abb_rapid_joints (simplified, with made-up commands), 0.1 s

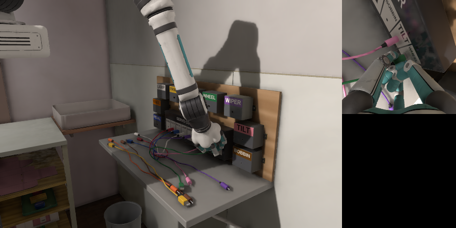R joints 31 78 82 -81 -34 133, 659 -199 75, 59 29 -75, 28 -95 -15, 14, tips 0 -16 152, -20 6 98, 9 14 147, -7 10 145, 9 3 129. Torso joints 970. Base. Camera 85 -833 415, 51 83 -24, 85 -53 -2
MoveAbsJ [31.1,78.0,82.4,-81.4,-34.1,133.0], v10, fine, tool0;
g_MoveTo 13.9;
Set_thumb [0.0,-16.3,151.8];
Set_index [-19.9,6.2,98.4];
Set_middle [8.8,13.6,146.8];
Set_ring [-6.9,10.3,145.2];
Set_little [9.1,2.6,129.5];
Set_torso [970.3];
Set_base [0.0,0.0,0.0];

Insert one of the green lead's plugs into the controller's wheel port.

MoveAbsJ [31.0,78.1,82.3,-81.1,-34.1,133.0], v30, fine, tool0;
g_MoveTo 23.0;
Set_thumb [0.0,-23.2,152.8];
Set_index [-19.9,6.1,98.7];
Set_middle [12.0,16.8,146.9];
Set_ring [-9.3,13.0,145.3];
Set_little [9.2,2.9,129.1];
Set_base [0.1,0.1,0.0];
